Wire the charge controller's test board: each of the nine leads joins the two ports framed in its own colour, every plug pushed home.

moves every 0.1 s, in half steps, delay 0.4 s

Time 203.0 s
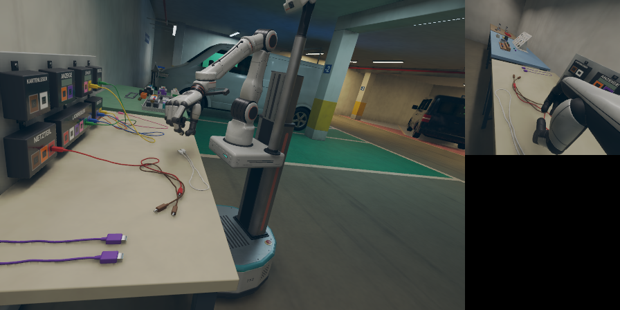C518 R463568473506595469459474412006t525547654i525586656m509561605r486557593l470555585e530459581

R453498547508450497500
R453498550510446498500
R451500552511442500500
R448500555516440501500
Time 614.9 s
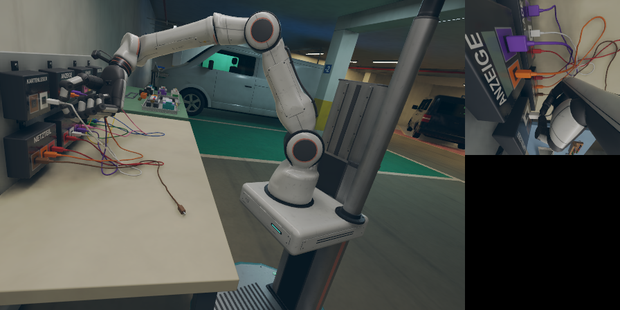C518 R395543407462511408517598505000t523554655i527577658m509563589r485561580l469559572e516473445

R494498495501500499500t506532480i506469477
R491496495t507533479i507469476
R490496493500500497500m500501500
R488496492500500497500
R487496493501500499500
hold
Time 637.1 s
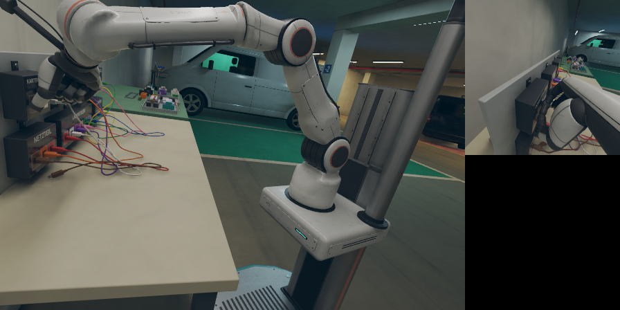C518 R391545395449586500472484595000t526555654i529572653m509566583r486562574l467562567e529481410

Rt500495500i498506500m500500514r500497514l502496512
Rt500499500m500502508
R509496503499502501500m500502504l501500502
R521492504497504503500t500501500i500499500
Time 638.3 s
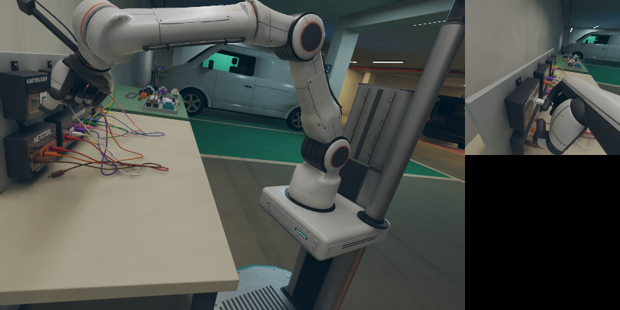C518 R397544397446584500478486596010t524544654i525589657m509562605r486557593l470556584e534477411

Rt500504498i500497498m500500499r500500499l500500499
Rt501510496i502491495m500500496r500500496l500501497
Rt500501500i500499500m499500500r499500500l501500500
Rt501503499i501496499m500500498r500501498l500500498
Rt500494503i499506503m500500503r500500503l500500502
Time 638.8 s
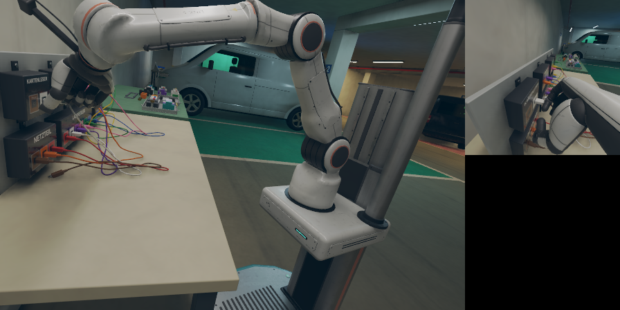C518 R397544397446584500478486596007t525546654i525588656m509562604r486557593l470556584e534477411

Ri499504502l500500502
Rt499495502
hold
hold
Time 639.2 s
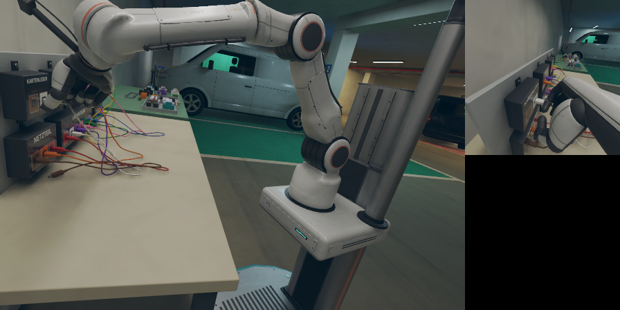C518 R397544396446584500478486596000t525551652i526584654m509562603r486557591l470556582e534477411

hold
hold
R503498503
hold
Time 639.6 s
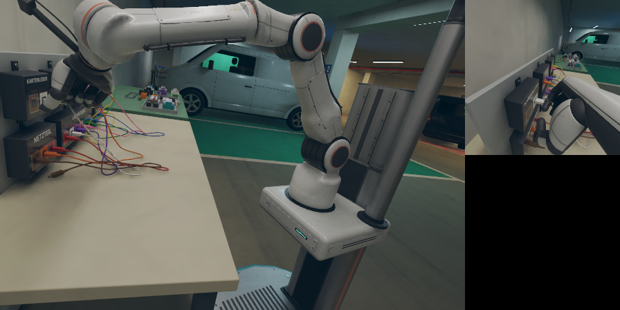C518 R397544396446584500478486596007t524546654i525588657m509562605r486557594l470556585e534477411

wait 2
R532502498497498500500t500495500i499506500
R565508492494496500500
R590518486493494499500
R601536480491492495500
R608548475490492493500
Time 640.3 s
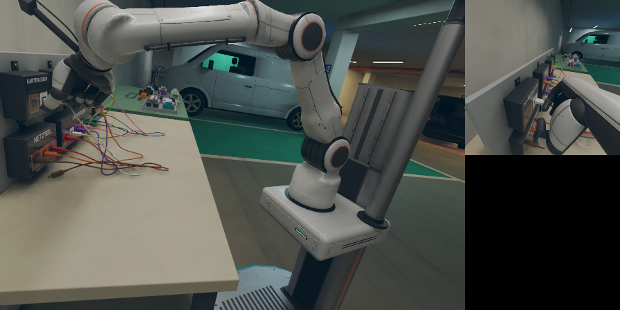C518 R398545397446584500478486596008t524546654i525588657m509562605r486557594l470556585e534477411

R605550476489492495500
R586542479490494496500
R562530487491496495500
R534514493
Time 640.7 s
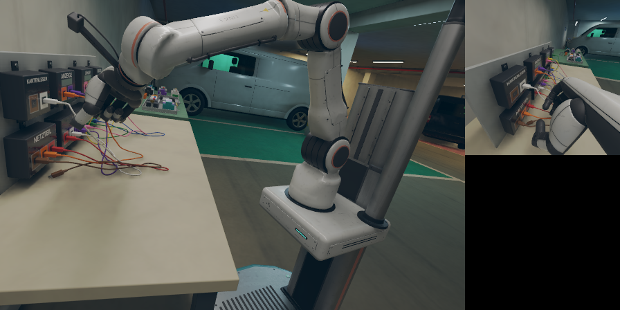C518 R421552391447584491472493596015t524541654i524594657m509562605r486557594l470556585e552466417

R517506497497498497500
hold
hold
hold
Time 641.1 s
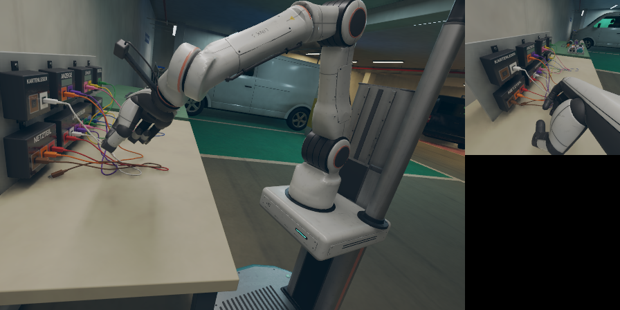C518 R435559388449584484469499595015t524541654i524594657m509562605r486557594l470556585e560463420

hold
hold
R508506529501498496500t500506500i500496500
R516516559503496494500
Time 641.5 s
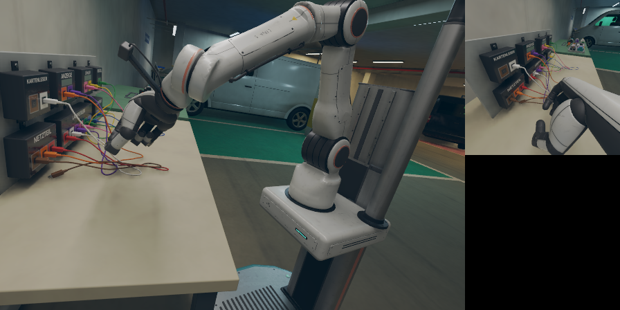C518 R436559387449585483468500595015t524541654i524594657m509562605r486557594l470556585e560463420

R518526583504498493500i501496500
R517536596505500489500i501496500
R517540601507500487500
R516542603505502489500i500497500
R516542600505502489500t501503498i501495497m500500499r500500498l500500498
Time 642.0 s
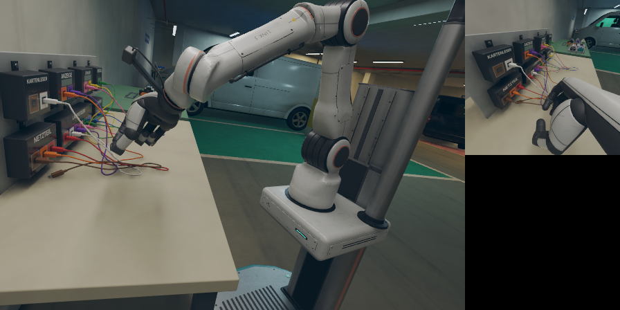C518 R438562395452586483466500594009t524546654i524591657m509562605r486557594l470556585e563461424

R514544593505502489500t500499500i500499500m500500501r499500500l501500500
R511538570504502490500t500503499i500496498m500500499r500500499l500500499
R507530545504500493500t501509496i501491496m500500496r500501497l501501497
R504516523504500496500t500501500i500499500m499500500r500500501l501500500
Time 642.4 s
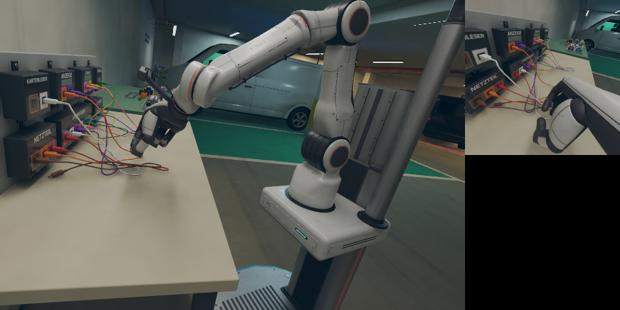C518 R442572417461591486466500594006t524548654i525587657m509562605r486557594l470556585e564461429

R502506510503500497500t499497502i499504502m500500502l500500501
Rt499494503
R501500501l500500501
hold
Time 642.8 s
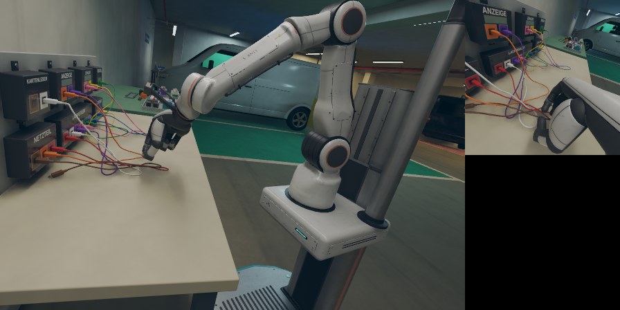C518 R444580431467594488466500594000t525554652i526580653m509561602r486557591l470556582e562461430

hold
hold
hold
hold
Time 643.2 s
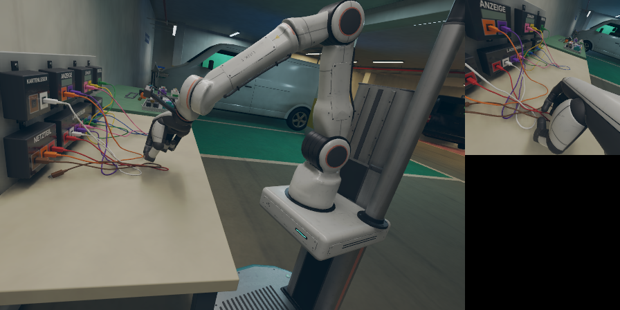C518 R444580432468594488466500594004t524548654i525586656m509562605r486557594l470556584e562461430

R499498499
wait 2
R503500500
hold
R497500500
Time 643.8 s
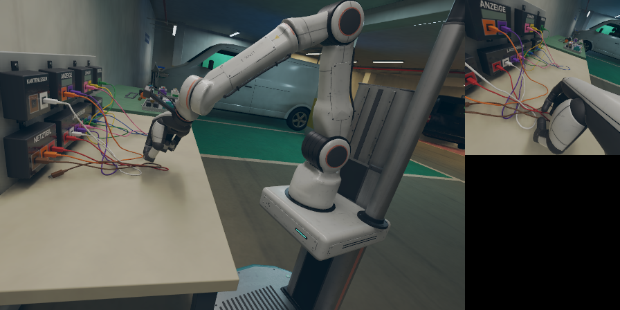C518 R444580432468594488466500594004t524548654i525586656m509562605r486557594l470556585e562461430

R476500491500504500500
R453502480500506500500
R443506476500508500500
R446506479499508501500
R461514486
R477524492
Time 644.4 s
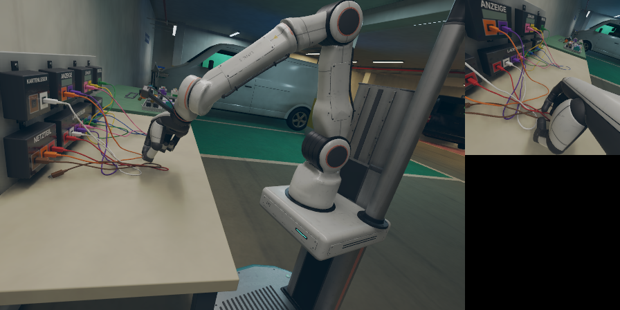C518 R441581430468594489468500595004t524548654i525586656m509562605r486557594l470556585e556463428

R492528500
R499524501
R503514503
R501502501500500500500
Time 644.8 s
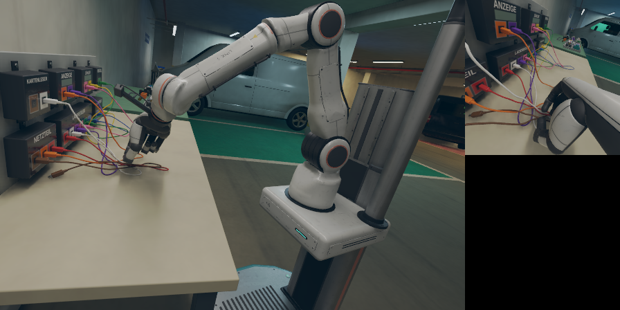C518 R431583426467594490472500596004t524548654i525586656m509562605r486557594l470556585e548466425

hold
hold
hold
hold
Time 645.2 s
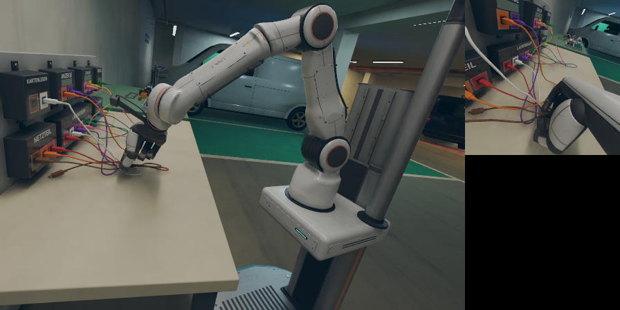C518 R429588426467594490471500596004t524548654i525586656m509562605r486557594l470556585e544468424

R501496501t500504500i500499500
Rt500506500i500497500
hold
R501498501i500497500
Rt500502500i500497500
Rt500502500i500497500
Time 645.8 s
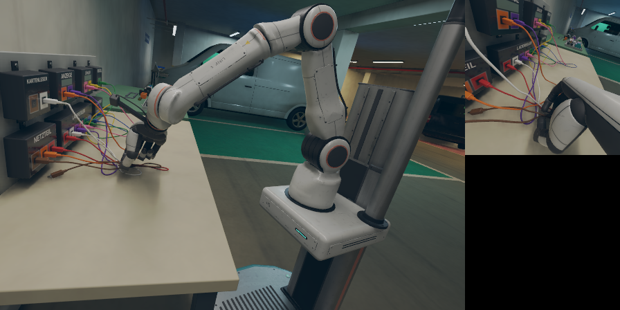C518 R429588426467594490471500596002t524550654i525586656m509562605r486557594l470556585e544468424

Rt500503500i500497500
Rt500503500i500496500
Rt500503500i501496500
Rt500503500i501496500
Rt500504500i501496500
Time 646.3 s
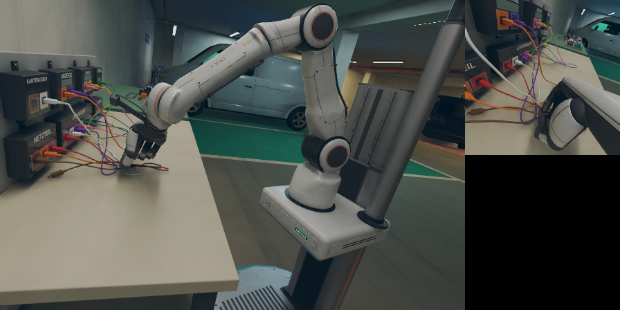C518 R429588426467594490471500596000t524555654i526582657m509561605r486557594l470556585e544468424

Rt500504500i500495500
Rt500505500i500494499
R504490501t500501498i500497498
R506482503t500506496i501494496m499500499r500500498l500500499
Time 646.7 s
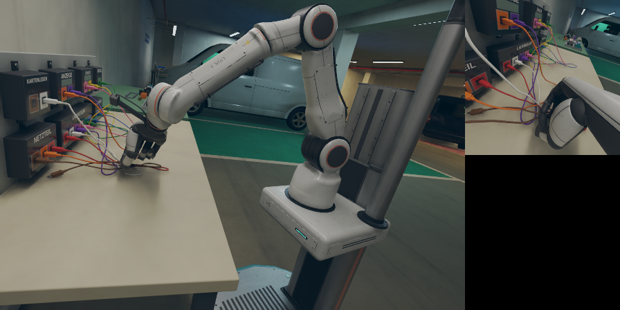C518 R429588426467594490471500596000t525558655i526578658m509561605r486557594l470556585e544468424

R510478504t501509494i502490494m500500495r500500496l501500496
R513478507t501512494i502489494r500500496
R516482507t501511495m500500495r500500496l501501496
R514488505m500500495r500500496l501501496
R510494504r500501496
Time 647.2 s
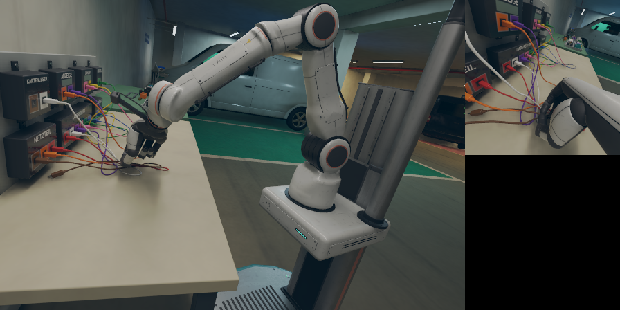C518 R429586426467594490471500596000t524559655i526577658m509561605r486557594l470556584e546467425

Rm500500496r500501496l500501497
Rm500500496r500501496l500501497
Ri502489494m500500496r500501496l500501497
Rm500500496r500501496l500501497
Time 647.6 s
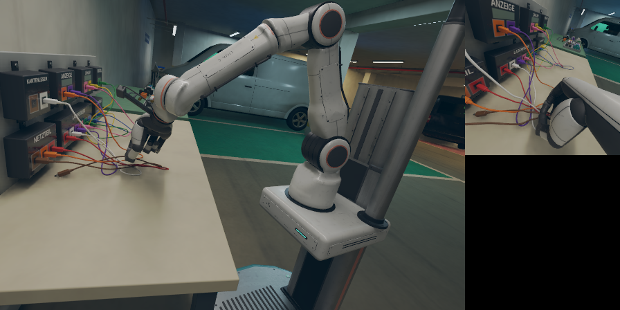C518 R432583428467594490471500596000t524560655i526576657m509562598r486557588l470557579e550465426

Rm500501497l500501497
Rr499502498l500501498
R514496505m500502498
R529494510r499502499
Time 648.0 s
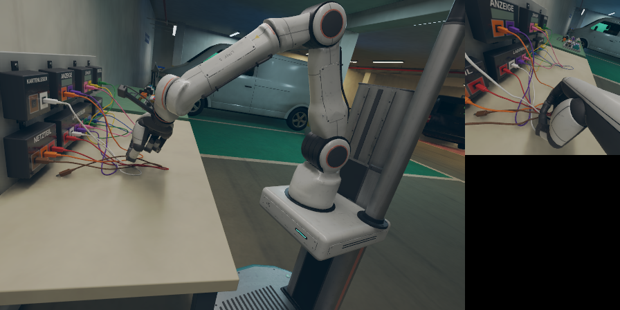C518 R433582428467594490471500596000t524560655i526576658m509562593r486558583l470558575e550465426

R536490514r500502499
R537490516
R536488517
R536482517
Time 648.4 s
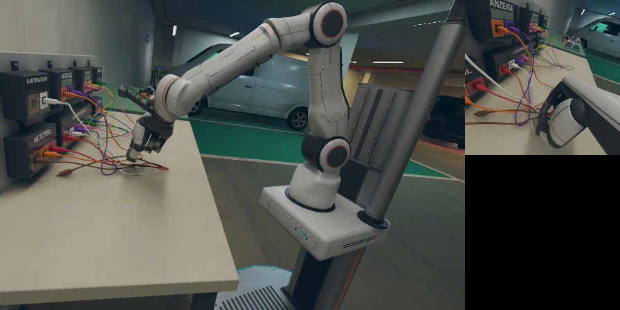C518 R434582428467594490471500596000t524560655i526576658m509563590r486559580l469559573e551465426

R536478514
R536478514
R534474513
R534468507
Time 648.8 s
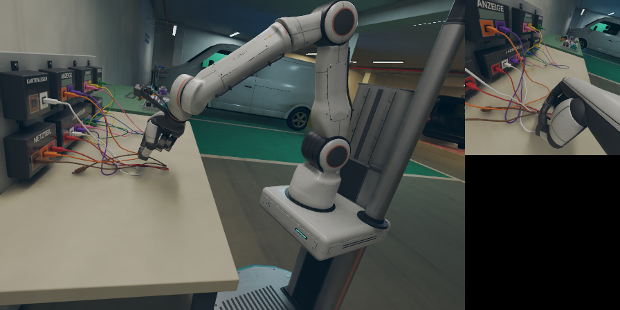C518 R442580432467594490471500596000t524560655i526576658m509564589r486561580l469559572e561461429

R534466505
R533468506
R523478505
hold
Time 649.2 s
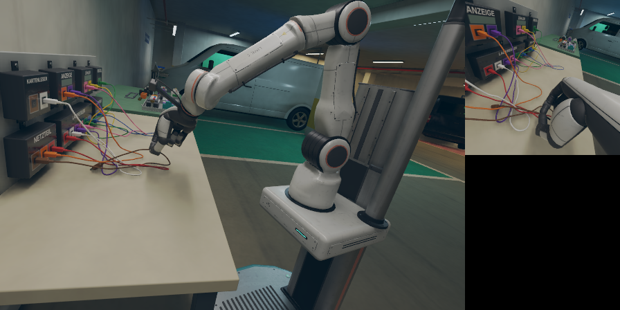C518 R449575434467594490471500596000t524560655i526576658m509564589r486561580l469559572e568460431

hold
R500500500
hold
hold
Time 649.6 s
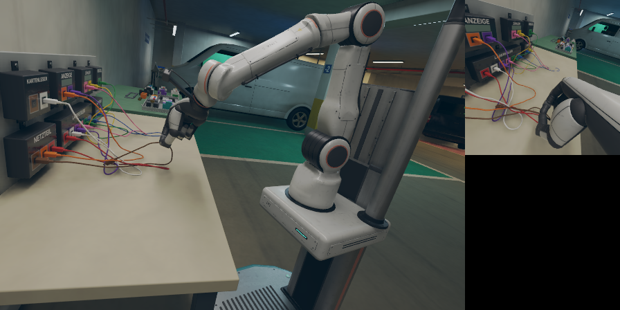C518 R456569435467594490471500596000t524560655i526576658m509564589r486561580l469559572e578459434

R503480497
R506460497
R507450496
R507454493
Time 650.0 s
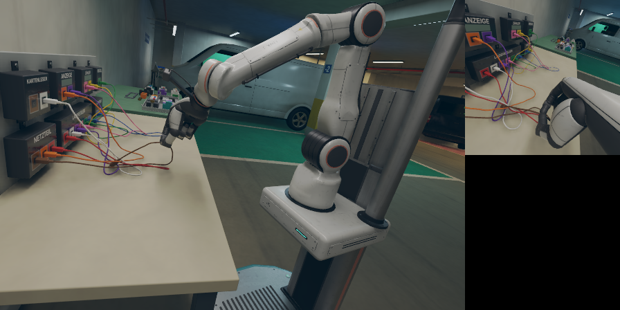C518 R456569435467594490471500596000t524560655i526576658m509564589r486561580l469559572e577459434

R507458484
R508464474500498500500
R506466470
R505468469500498500500
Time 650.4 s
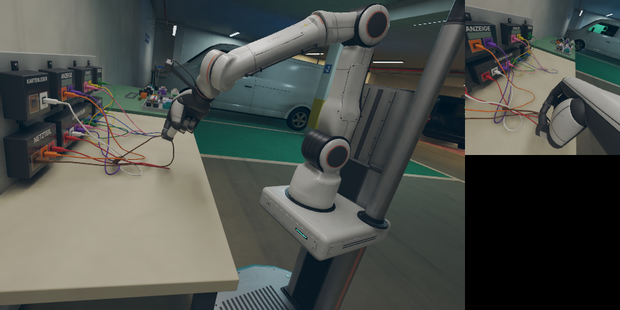C518 R457561434467594490471500596000t524560655i526576658m509564589r486561580l469559572e583459435

R506480462
R509494456499498499500
R508502453
R508500453500498500500
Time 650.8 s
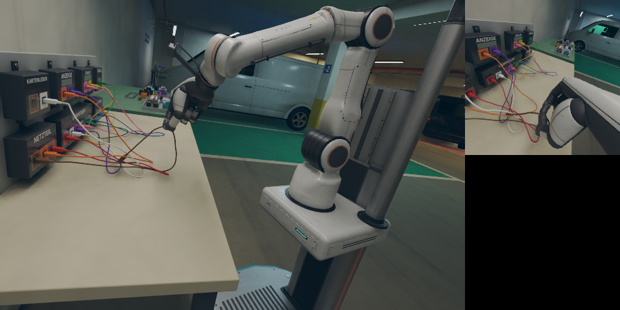C518 R458553428467594490471500596000t524560655i526576658m509564589r486561580l469559572e585459436

R508498450
R510502452499496499500
R510514452
R511528450
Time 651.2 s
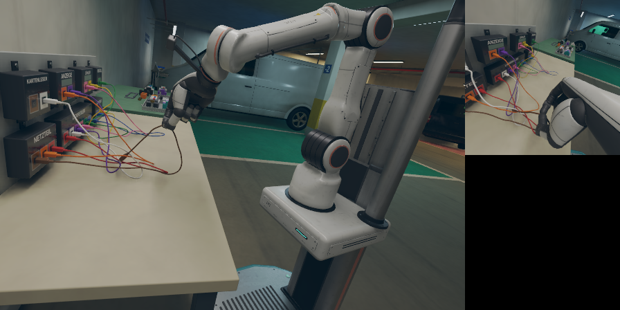C518 R459551420467594490470500595000t524560655i526576658m509564589r486561580l469559572e584459436

R513534449499500501500
R513536452
R516546463
R516560477
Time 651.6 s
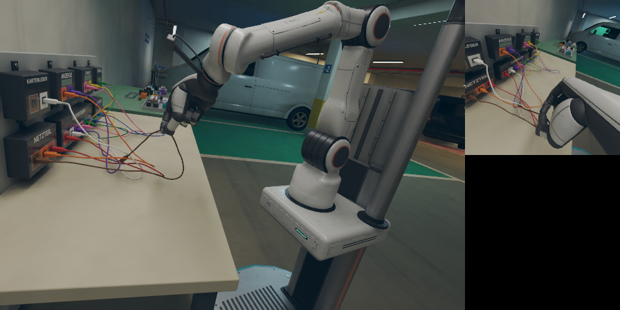C518 R462553408468594490468500595000t524560655i526576658m509564589r486561580l469559572e580459433

R515566484
R515566484
R518564490
R520556497
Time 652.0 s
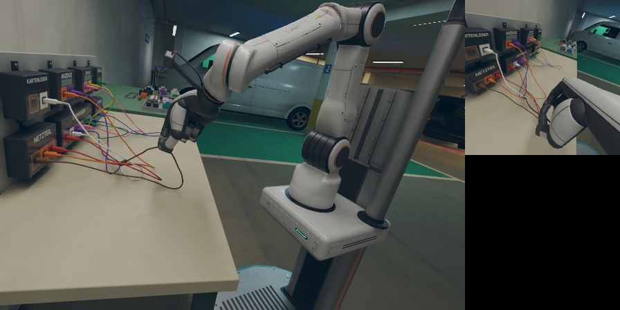C518 R465563398467594490469499595000t524560655i526576658m509564589r486561580l469559572e574459429

R520554499
R521554501
R520556502
R521554504499500499500
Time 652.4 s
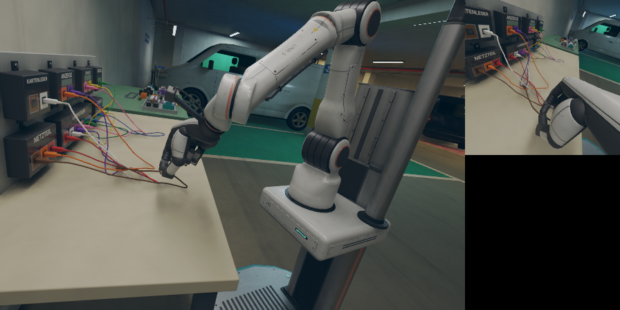C518 R468578395467594490469499595000t524560655i526576658m509564589r486561580l469559572e570460424

R514532502t501503497i501496496m500500503r500499502l501499502
Rt500490499i499508498m500499506r500497509l501499505
Rt500481500i498516498m499498513r500498507l502496508
Rt500480501i498517500m499499508r500498510l501497509
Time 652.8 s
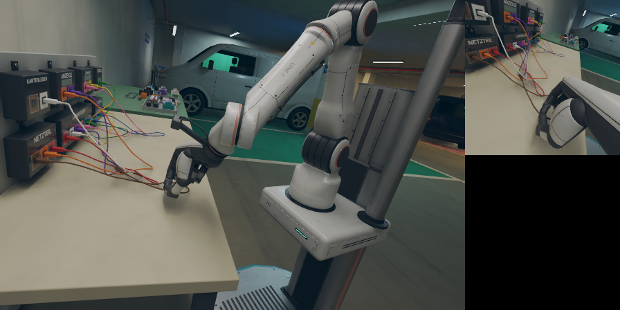C518 R472590395467594490469500595000t524560655i526576658m509564589r486561580l469559572e565461420

Rt500488501r500499507
Rt500496500i500503500m500500503r500498504l500500504
Rm500500503r500500502
Ri500499500m500500505l500500501
